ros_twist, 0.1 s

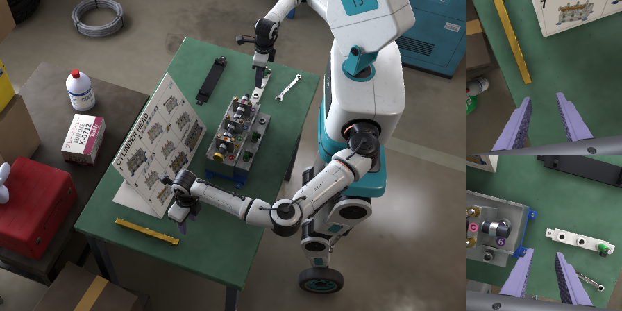R 355 -232 964, 0 1 -100, -16 -99 -1, 38. L 550 375 921, 0 -1 -100, -43 -90 1, 45. Base. Camera 401 1168 2517, 1 -56 -83, -100 -8 4

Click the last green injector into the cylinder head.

right_twist: {linear: {x: -0.007, y: -0.034, z: -0.096}, angular: {x: 0.05, y: 0.03, z: 0.97}}
right_gripper: {position: 0.038}
left_twist: {linear: {x: 0.000, y: 0.000, z: 0.000}, angular: {x: 0.00, y: 0.00, z: 0.00}}
left_gripper: {position: 0.045}
cmd_vel: {linear: {x: 0.000, y: 0.000}, angular: {z: 0.00}}
